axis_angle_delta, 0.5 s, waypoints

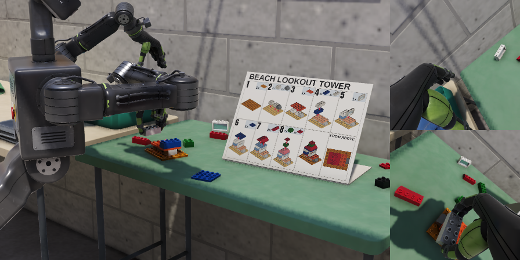R 366 160 85, 0 1 -100, 92 39 1, 58, tips 15 11 124, 23 84 126, 6 84 125, -10 43 56, -22 42 51. L 451 414 249, 0 0 -100, -92 -39 0, 96, tips 15 12 123, 21 -106 124, 4 -106 125, -13 -107 122, -28 -104 102. Base. Camera -160 -1637 564, 34 90 -25, 93 -36 -1

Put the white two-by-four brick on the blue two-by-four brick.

right position: 4.5 -6.1 0.1; rotation: 0.00 -0.01 -1.00 13.3; gripper: 4.4; thumb: 0.1 2.0 -0.2; index: -0.1 -1.0 0.0; middle: 0.0 -1.0 -0.2; ring: 0.0 0.0 0.0; little: 0.0 0.0 0.0
left position: 0.0 0.0 0.0
base: 0.0 0.0 0.0
